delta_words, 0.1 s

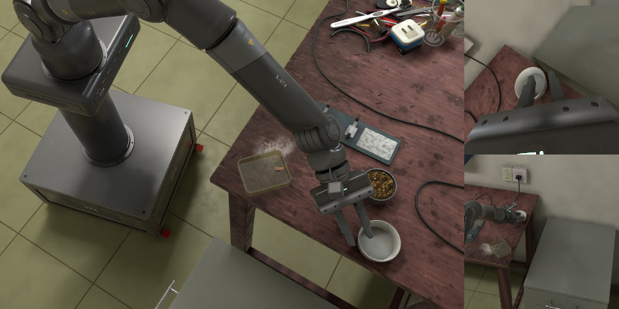R 244 872 249, 39 53 -75, -92 19 -35, 27. Camera 928, -1 90 44, 100 1 0

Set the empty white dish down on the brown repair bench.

R left 16 up 34 away 24 tipleft 1 open 40
